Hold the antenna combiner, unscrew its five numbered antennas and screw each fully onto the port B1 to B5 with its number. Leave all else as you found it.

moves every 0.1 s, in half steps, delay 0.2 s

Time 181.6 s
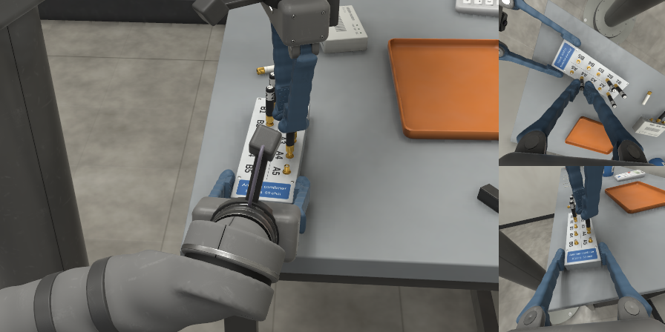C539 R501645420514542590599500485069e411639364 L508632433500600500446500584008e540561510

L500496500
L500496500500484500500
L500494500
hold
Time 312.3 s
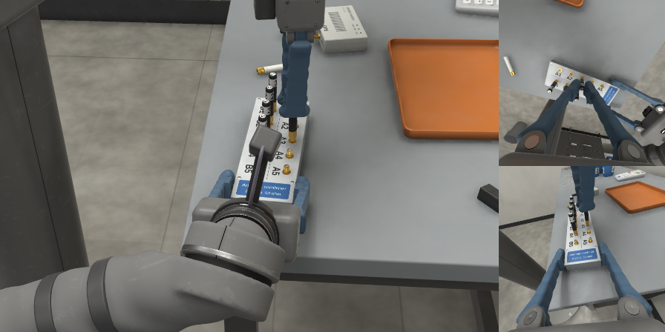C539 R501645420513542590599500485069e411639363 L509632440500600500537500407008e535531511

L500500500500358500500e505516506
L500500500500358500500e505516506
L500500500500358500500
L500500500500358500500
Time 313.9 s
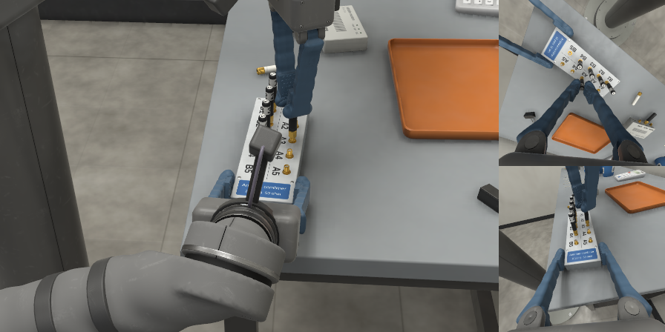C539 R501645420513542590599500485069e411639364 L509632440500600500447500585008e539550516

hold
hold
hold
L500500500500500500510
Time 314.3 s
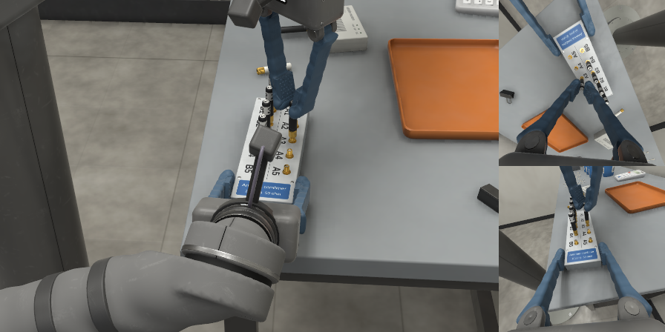C539 R501645420513542590599500485069e411639364 L509632440500600500430500571008e539551516

L500500500500500500505
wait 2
L500500500500508500500
L500500500500548500500
L500500500500594500500
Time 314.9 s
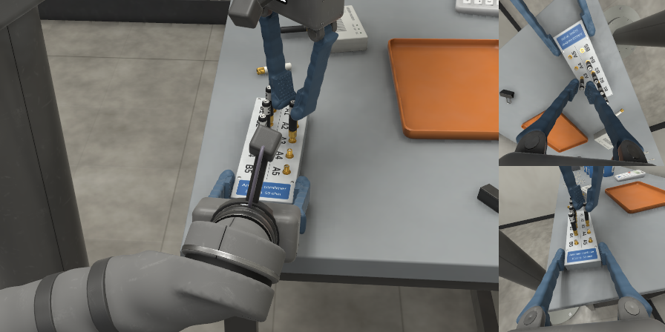C539 R501645420513542590599500485069e411639364 L509632440500600500430500572013e539551516

L500500500500628500500e495462494
L500498500500640500500
L500498500500642500500
L499500502502642501500
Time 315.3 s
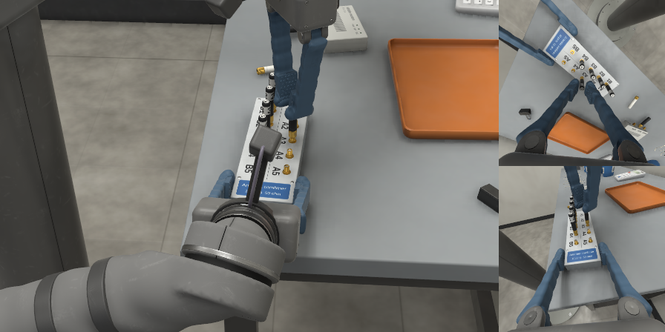C539 R501645420513542590599500485069e411639364 L509632440501600500488500599013e539546515

L500500500500642503500
L500500500499642502500
L500500500499642502500
L500500500500642500500
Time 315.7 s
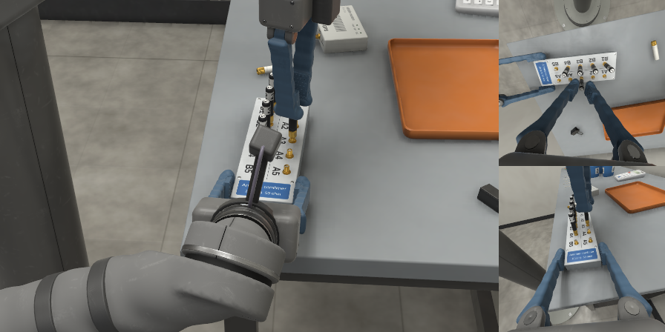C539 R501645420513542590599500485069e411639364 L509632440500600501559500581013e538541514

L500500500500642500500
L500500500500642500500e492468491
L500500500500642500500
L500498500500642500500
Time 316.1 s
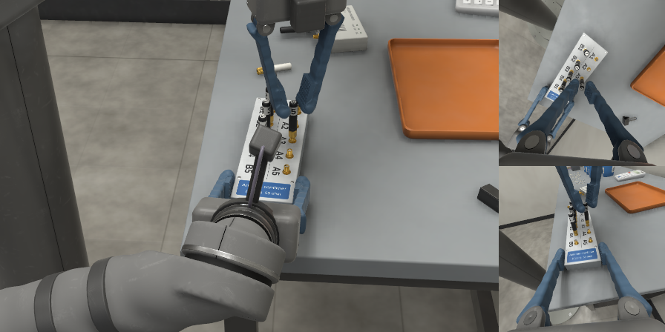C539 R501645420513542590599500485069e411639364 L509632440500600500600500508013e536536513

L500498500499642502500
L500500500499642502500
L500500500500642500500
L500500500500642500500
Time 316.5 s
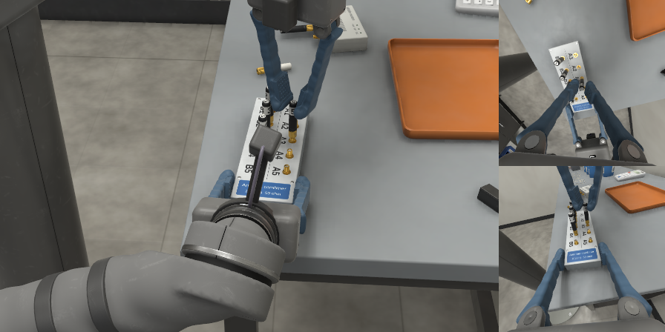C539 R501645420513542590599500485069e411639363 L509632440500600500571500430013e535532512

L500500500500642500500
L500500500500642500500
L500500500500642500500
L500500500500642500500
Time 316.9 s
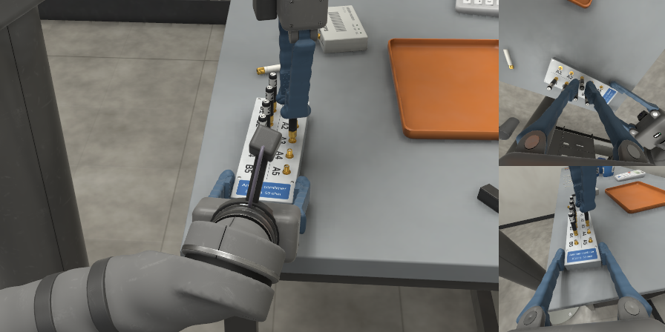C539 R501645420513542590599500485069e411639363 L509632440500600500494500400013e534529511

L500500500500642500500
L500500500500634500500e492480491
L500500500500594500500
L500500500502550501500
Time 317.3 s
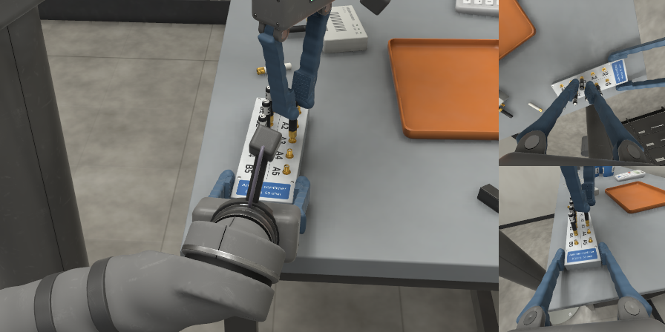C539 R501645420513542590599500485069e411639363 L509632440500600500420500439013e533527510

hold
hold
hold
L500500500500498500487
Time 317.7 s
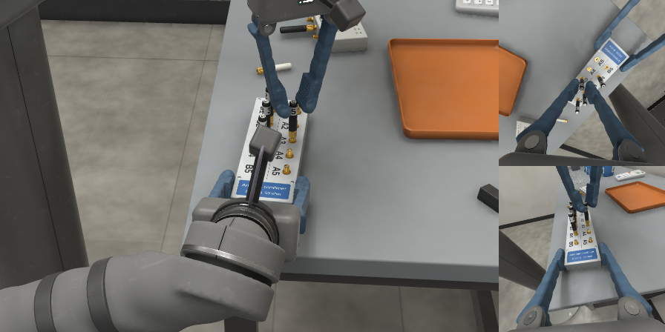C539 R501645420513542590599500485069e411639364 L509632440500600500405500468013e532526509

hold
hold
hold
L500500500500492500500
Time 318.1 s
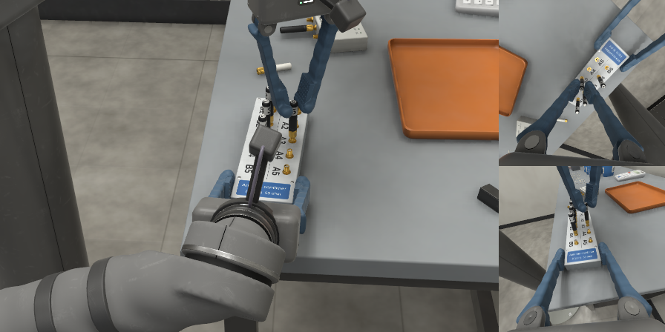C539 R501645420513542590599500485069e411639363 L509632440500600500406500467008e532526509

L500500500500454500500
L500500500500408500500
L500498500500374500500
L500498500501362498500
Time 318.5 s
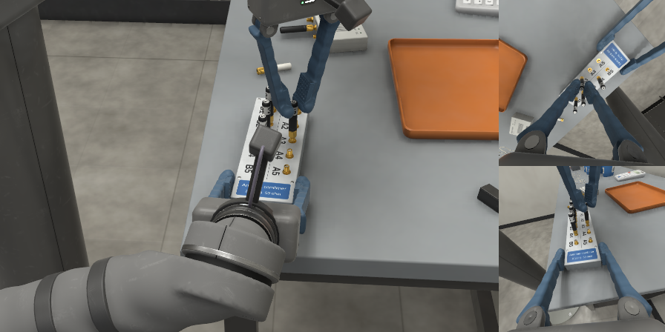C539 R501645420513542590599500485069e411639363 L509632440500600500416500446008e533526509

L500500500501358498500
L500500500500358500500
L500500500500358500500
L500498500500358500500
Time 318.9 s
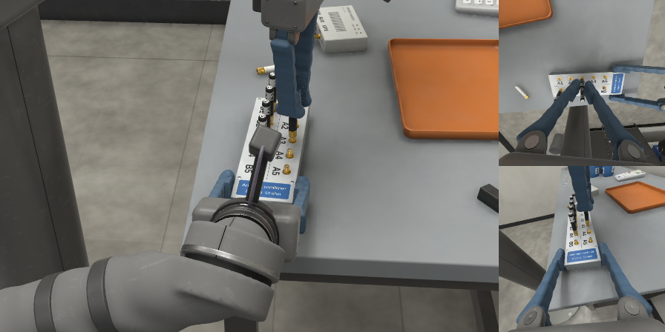C539 R501645420513542590599500485069e411639364 L509632440500600500495500400008e534529510

L500498500500358500500
L500500500500358500500
L500500500500358500500e505514506
L500498500500356500500
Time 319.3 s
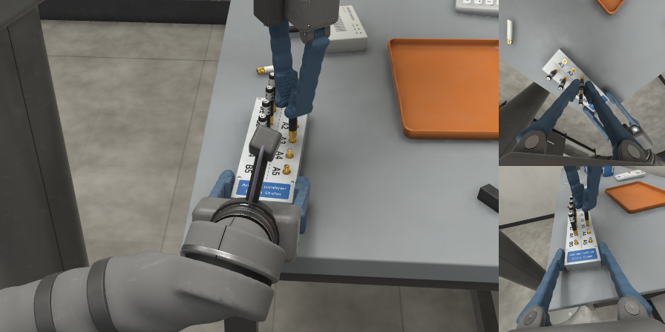C539 R501645420513542590599500485069e411639363 L509632440500600500564500424008e535533512

L500498500501356498500
L500500500501358498500
L500500500501358498500
L500498500500358500500
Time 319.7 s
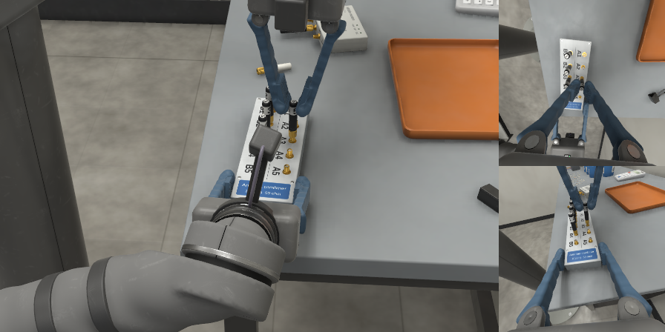C539 R501645420513542590599500485069e411639363 L509632440500600501600500499008e536536513

L500498500500358500500
L500500500500358500500
L500500500500358500500
L500498500500358500500
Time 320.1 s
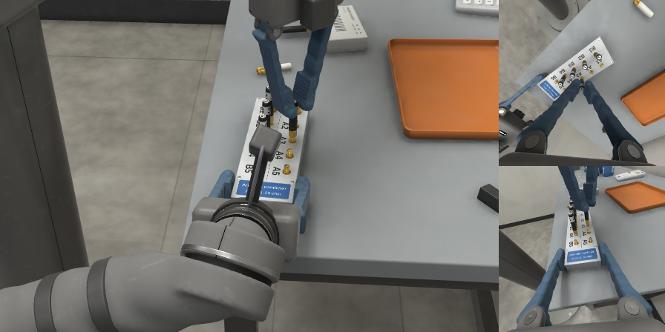C539 R501645420514542590599500485069e411639364 L509632440500600500558500582008e538541514

L500498500500358500500e505524506
L500500500500358500500
L500500500500358500500
L500498500500366500500
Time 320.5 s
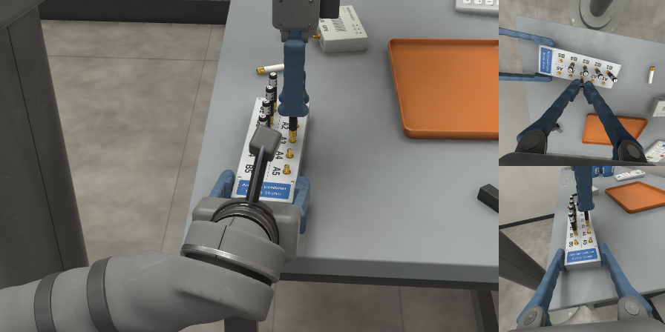C539 R501645420514542590599500485069e411639364 L509632440500600500476500597008e539546516

L500498500500404500500
L499496502
L500494500
L500494500
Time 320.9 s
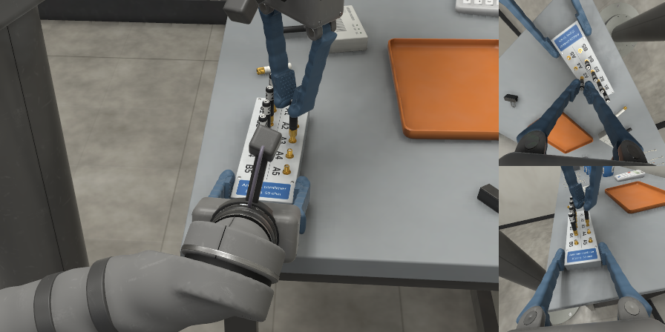C539 R501645420514542590599500485069e411639364 L509631440500600500431500572008e539550517

L500494500
hold
hold
hold
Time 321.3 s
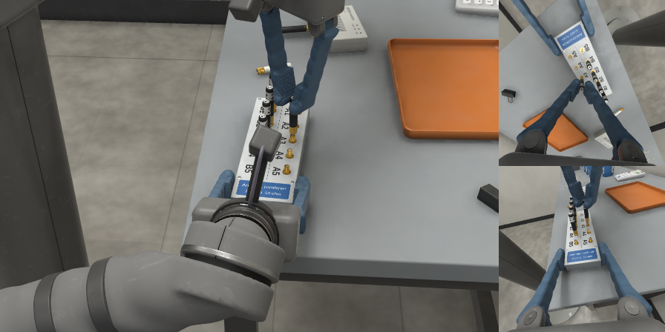C539 R501645420514542590599500485069e411639364 L509630440500600500430500572008e539550517

L500488500
L500472500
L498448499
L497432498
L492430491
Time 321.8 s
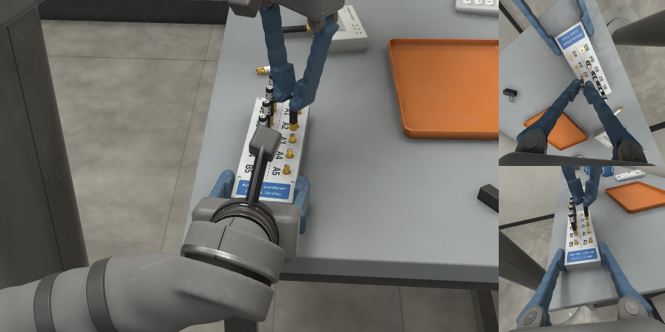C539 R501645420514542590599500485069e411639364 L509628440500600500431500572008e539547518

L485442481
L472464461502500501500
L460484447
L455500440
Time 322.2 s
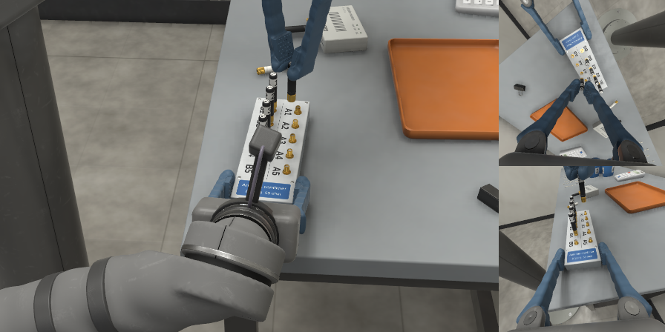C539 R501645420514542590599500485069e411639364 L507616437500600500431500572008e538541515

L458514446
L472534461
L483552477
L493564490
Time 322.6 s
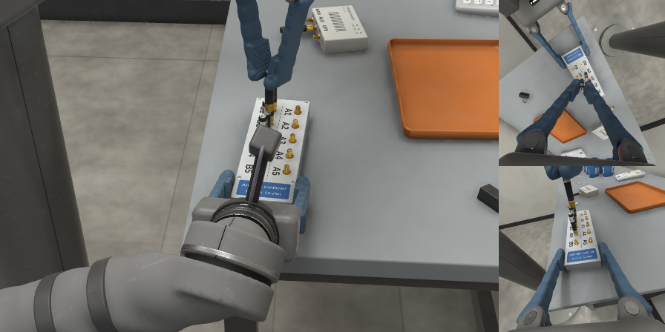C539 R501645420514542590599500485069e411639364 L500617429500600501431499572008e537542502

L497564498
L498550499e502524494
L499534502
L500516500
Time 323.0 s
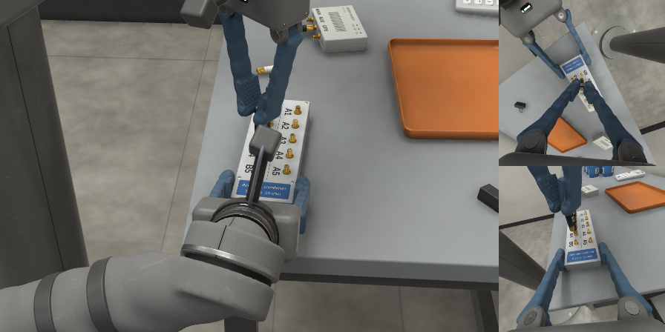C539 R501645420514542590599500485069e411639364 L499627427500600500430499572008e537549499

hold
hold
hold
L500502500
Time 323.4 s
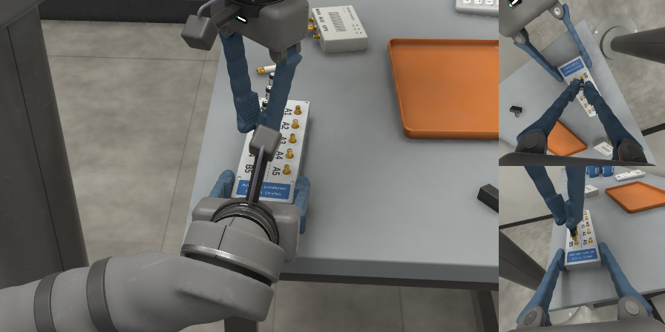C539 R501645420514542590599500485069e411639364 L499630427500600500431500572008e537550499

L500506500
L500508500
L500508500
L500506500
hold
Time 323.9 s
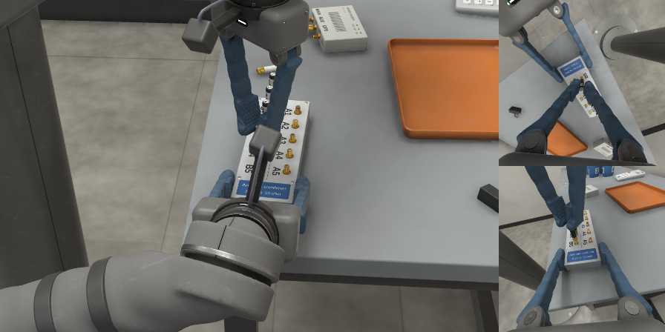C539 R501645420514542590599500485069e411639364 L499631427500600500431500572008e537550499

L500504500
hold
hold
L500502500500546500500
L500502500500594500500
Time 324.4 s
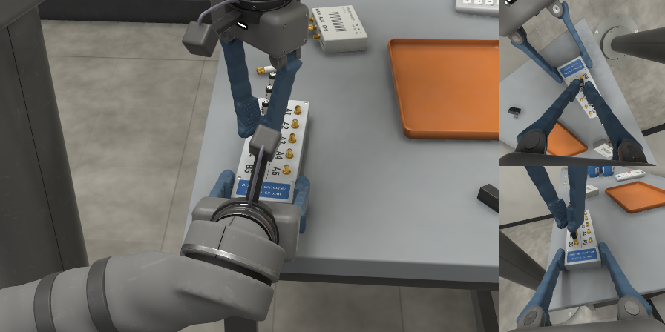C539 R501645420513542590599500485069e411639363 L499632427500600500431500573008e537551499

L500502500500630500500
L500502500500640500500
L500502500500642500500
L500502500498644499500
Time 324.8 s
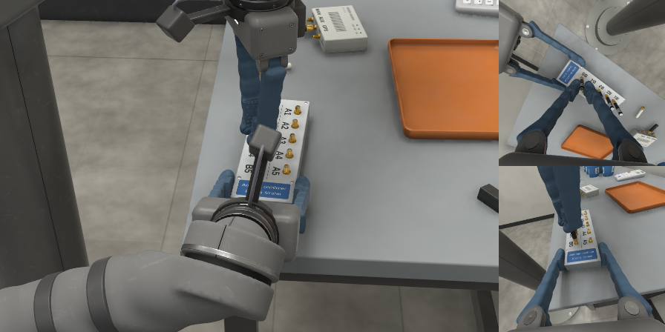C539 R501645420513542590599500485069e411639363 L499632427500600500499500600008e537546498

L500502500498642499500
L500502500500642500500
L500502500500642500500
L500502500500642500500
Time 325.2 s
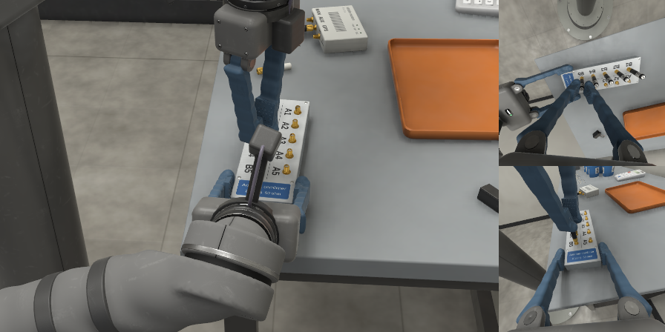C539 R501645420513542590599500485069e411639363 L499632427500600500567500574008e535541497

L500502500500642500500
L500502500500642500500
L500502500500642500500
L500502500499644502500
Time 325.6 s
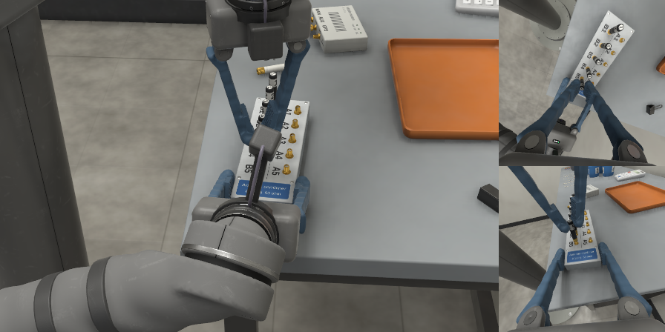C539 R501645420513542590599500485069e411639363 L499632427500600500599500487008e534536496

L500502500500644500500
L500502500500642500500
L500502500500642500500
L500502500500642500500
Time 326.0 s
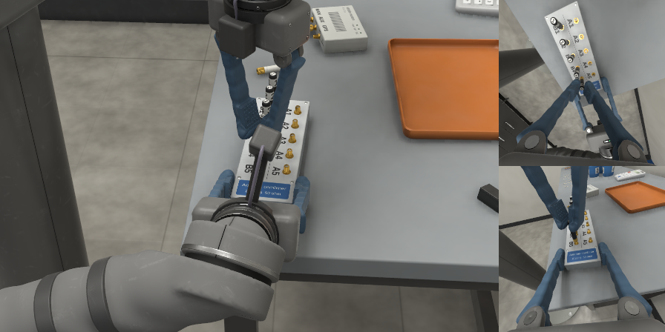C539 R501645420513542590599500485069e411639363 L499632427500600500563500423008e533533495

L500502500500642500500
L500502500500642500500
L500502500500642500500
L500502500500642500500
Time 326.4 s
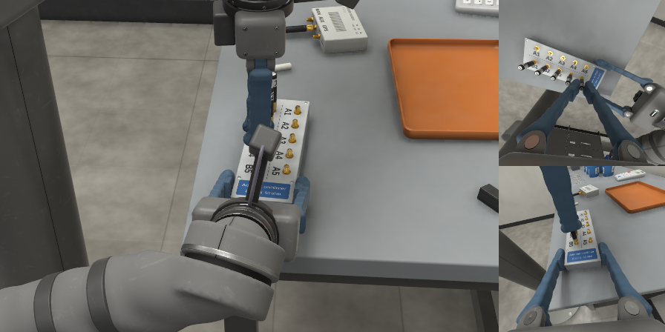C539 R501645420513542590599500485069e411639363 L499632427500600500473500404008e531530495

L500502500500642500500
L500502500500634500500
L500502500500596500500
hold
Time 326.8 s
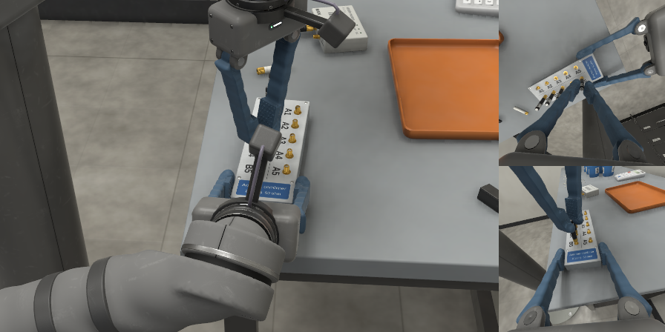C539 R501645420513542590599500485069e411639363 L499632427500600500415500447008e530528494

L500500500500516500500
hold
hold
L500502500500500500510
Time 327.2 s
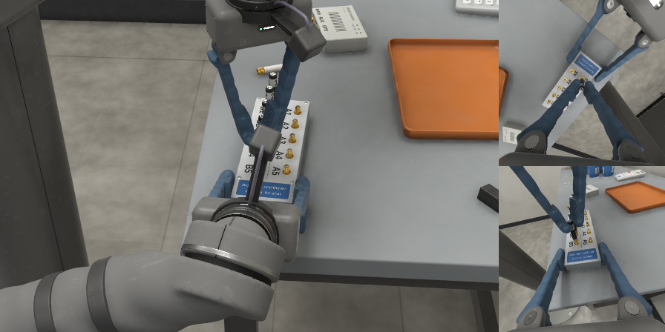C539 R501645420513542590599500485069e411639363 L499632427500600500405500467008e530527494

L500502500500500500505
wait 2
L500500500500492500500
L500498500500452500500e498496499
L500498500500406500500
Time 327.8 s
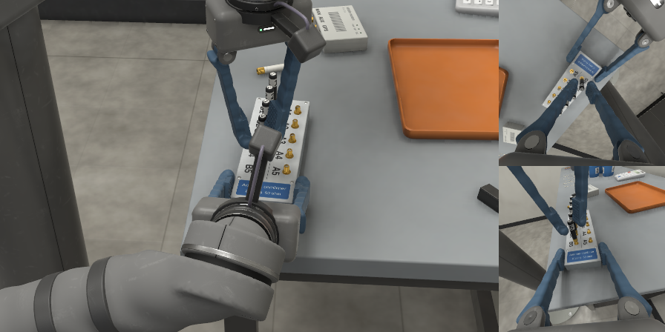C539 R501645420513542590599500485069e411639363 L499632427500600500405500467013e530528493

L500498500500372500500
L500498500500360500500
L500498500500358500500
L500500500500358500500
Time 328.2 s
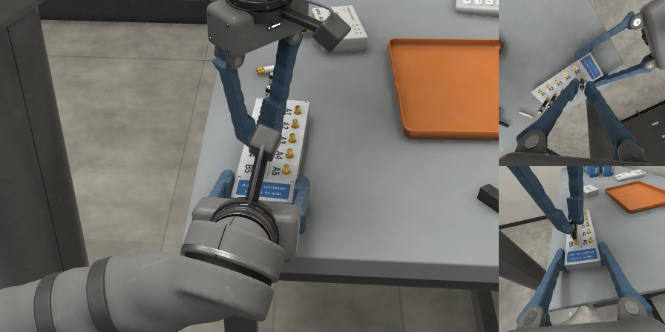C539 R501645420513542590599500485069e411639363 L499632427500600500436500423013e531528494

L500500500500358500500
L500500500500358500500
L500500500500358500500
L500500500500358500500
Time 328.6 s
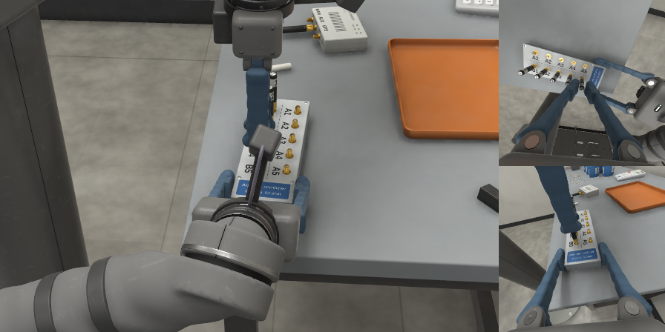C539 R501645420513542590599500485069e411639363 L499632427500600500517500401013e532531495

L500500500500358500500
L500500500501358498500
L500502500501358498500
L500500500500358500500e505516504
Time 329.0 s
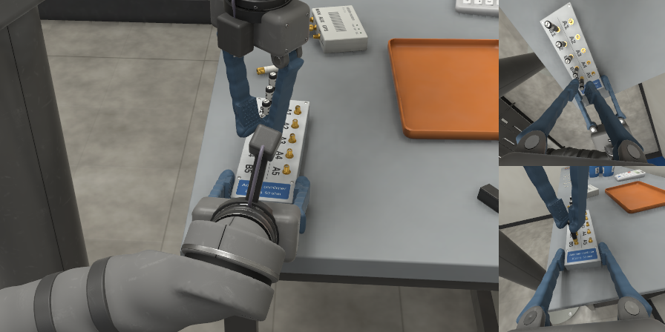C539 R501645420513542590599500485069e411639363 L499632427500600500585500448013e533534496

L500500500500358500500
L500500500500358500500
L500500500501358498500
L500500500500358497500
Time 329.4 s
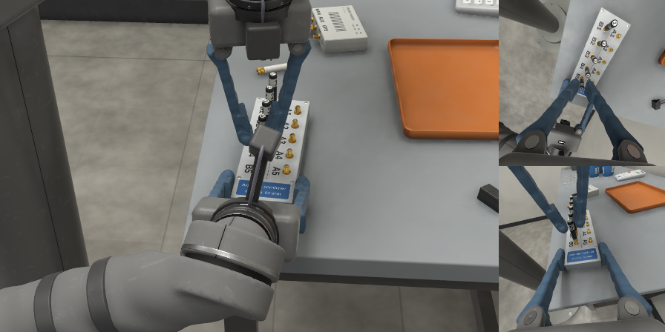C539 R501645420513542590599500485069e411639363 L499632427500600500595500531013e534538497

L500500500500358500500
L500500500500358500500
L500500500500358500500
L500500500501358498500
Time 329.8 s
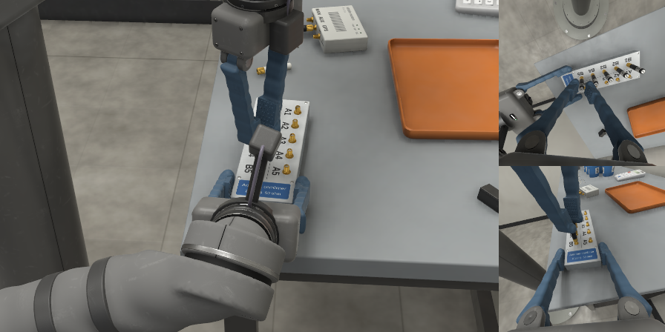C539 R501645420513542590599500485069e411639363 L499632427500600500529500596013e536543498

L500502500501358498500
L500502500500366500500
L500500500500404500500
L500500500
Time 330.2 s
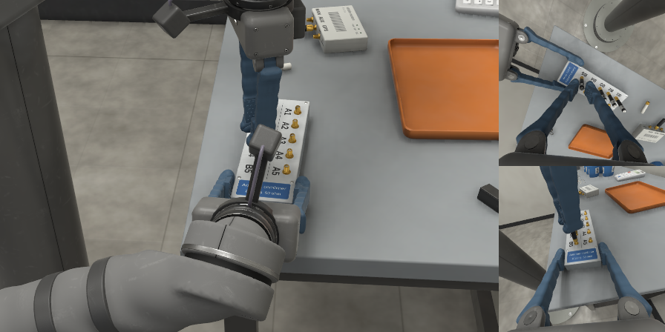C539 R501645420513542590599500485069e411639363 L499632427500600501456500590013e537549499

L500500500500484500500
hold
hold
L498500499500502500487
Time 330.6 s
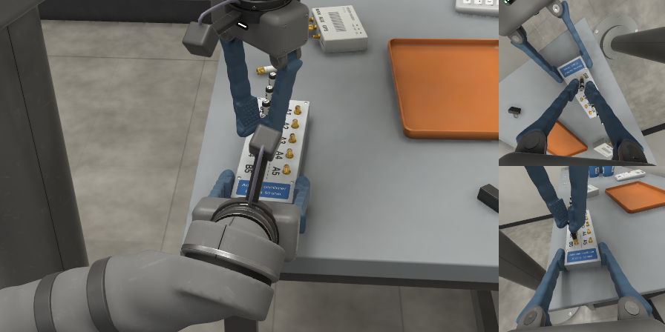C539 R501645420513542590599500485069e411639363 L499632427500600500430500571013e537551499

hold
hold
hold
hold
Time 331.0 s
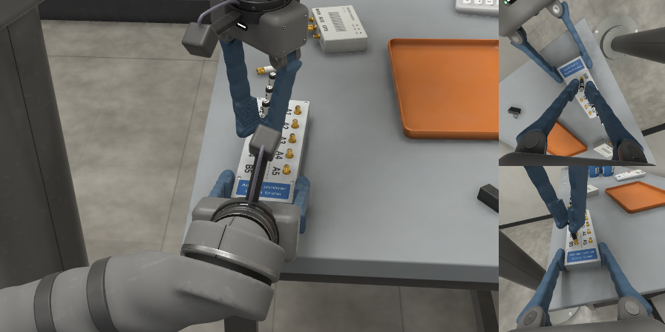C539 R501645420513542590599500485069e411639363 L499632427500600500431500572008e537551499

hold
L500500500500506500500
L500500500500546500500
L500500500500592500500
L500500500500626500500
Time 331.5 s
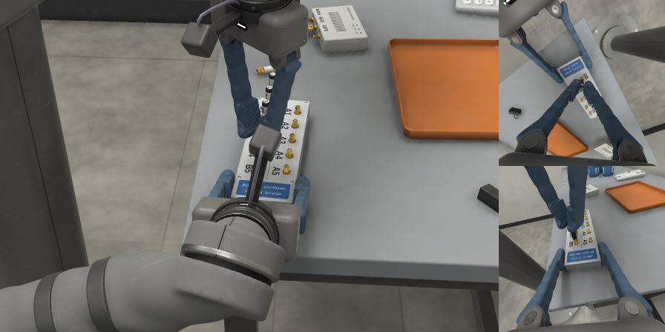C539 R501645420513542590599500485069e411639363 L499632427500600500442500581008e537550499

L500500500500640500500e492458494
L500500500500642500500
L500500500498642499500
L500500500500642500500
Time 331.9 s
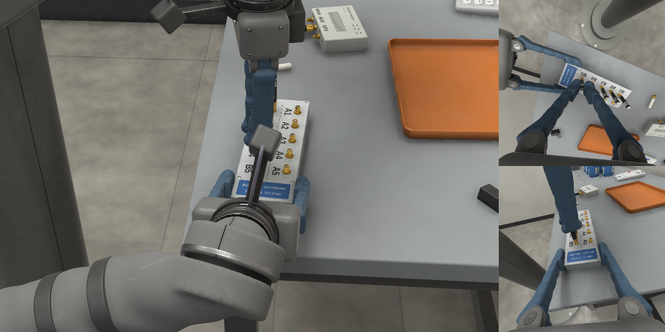C539 R501645420513542590599500485069e411639363 L499632427500600501510499600008e536544498

L500500500500642500500
L500500500500642500500
L500500500499642502500
L500500500500642500500
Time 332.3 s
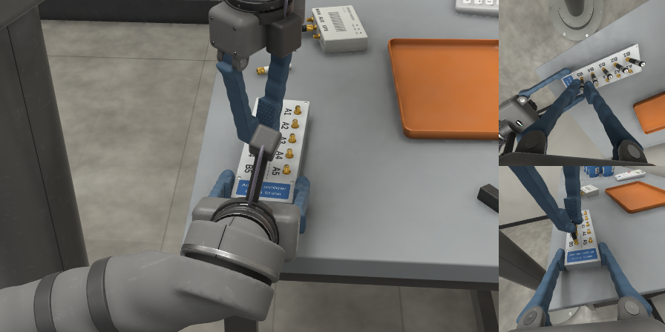C539 R501645420513542590599500485069e411639363 L499632427500600501581500558008e535539497

L500500500500642500500
L500500500500642500500
L500500500499642502500
L500500500500642500500
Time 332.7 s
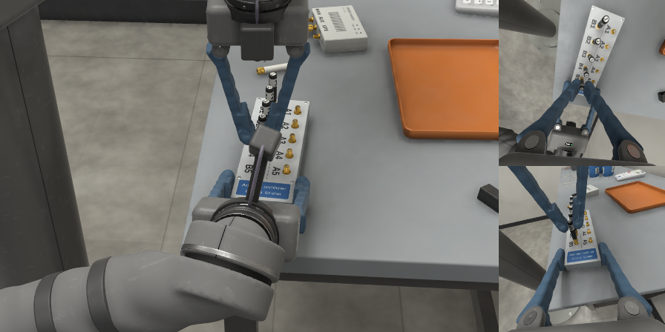C539 R501645420513542590599500485069e411639363 L499632427500600500594500466008e533535496

L500500500500642500500
L500500500500642500500
L500500500500644500500
L500500500500644500500
